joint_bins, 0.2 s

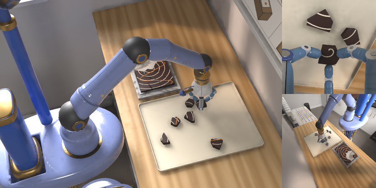R joints -9 47 -1 85 2 47 -60, 590 75 896, 0 0 -100, 39 92 0, 34, tips 0 -25 132, 22 13 133, -22 12 132. Torso joints 577. Base. Camera 118 -1040 2428, 12 63 -77, 96 -28 -8

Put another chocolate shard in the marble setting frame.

114 120 137 140 119 123 120 35 128 128 128 128 128 128 128 128 128 128 128 128 128
